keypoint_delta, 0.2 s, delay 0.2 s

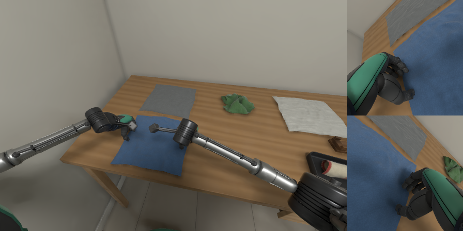R 37 505 355, 0 100 0, 19 0 98, 41, tips 15 19 124, 21 75 125, 4 75 126, -13 76 122, -27 78 109. L -202 505 399, 0 100 0, -19 0 -98, 41, tips 15 -19 124, 21 -75 125, 4 -75 125, -12 -76 122, -28 -78 109. Base. Head 7 41. Camera 1385, 0 70 72, 100 1 0

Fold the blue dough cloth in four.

R500502500t500500500i500500500m500500500r500500500l500500500 L500503500499500496500500505t500501500i500500500m500500500l500500500 B500500500 E499500
